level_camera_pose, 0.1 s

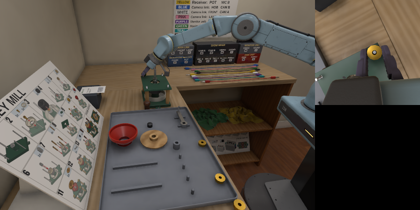R -70 329 889, -62 78 8, 12 0 99, 26. Camera 451, 0 50 86, 100 0 0
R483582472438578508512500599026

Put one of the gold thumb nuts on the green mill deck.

R483582472438578508512500599036
